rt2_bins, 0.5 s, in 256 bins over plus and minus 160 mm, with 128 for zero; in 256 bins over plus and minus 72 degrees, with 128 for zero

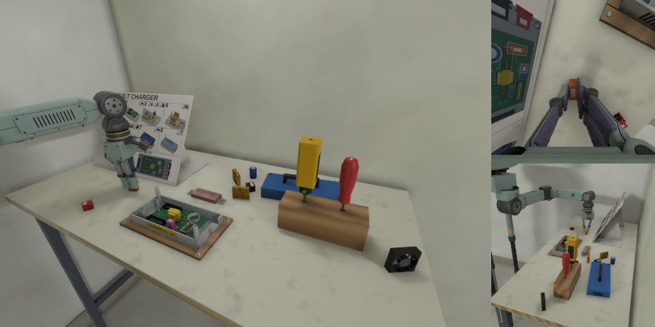R 650 282 833, 0 1 -100, -92 -39 0, 13. Base. Camera 274 -333 1182, 80 42 -43, 46 -89 -3

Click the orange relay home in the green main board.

0 112 100 159 128 128 150 255 128 128 128
